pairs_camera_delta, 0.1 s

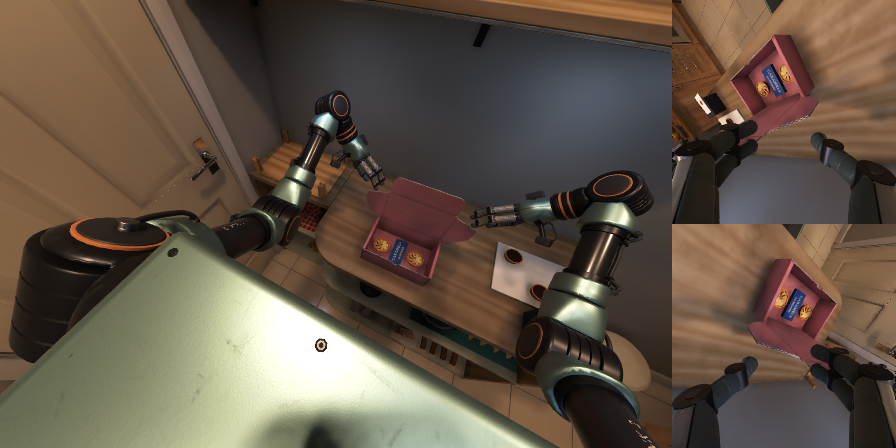R 406 -4 612, -51 21 84, -86 -15 -49, 57, tips 0 -38 146, 12 37 146, -12 37 146. L 110 -137 696, 51 66 55, -37 -41 83, 58, tips 0 38 146, 12 -37 147, -12 -37 147. Base. Camera 765, 0 -53 -85

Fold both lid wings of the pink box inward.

R: position x=+1 y=-1 z=+2 grip=+1 thumb thumb_x=+0 thumb_y=-1 thumb_z=+0 index index_x=+0 index_y=+0 index_z=+0 middle middle_x=+0 middle_y=+0 middle_z=+0 | L: position x=+1 y=-1 z=+2 rotation rx=-0.1 ry=-0.1 rz=+0.0 grip=+1 thumb thumb_x=+0 thumb_y=+0 thumb_z=+0 index index_x=+0 index_y=+0 index_z=+0 middle middle_x=+0 middle_y=+0 middle_z=+0 | base forward=+0 left=+0 turn_left=+0.0
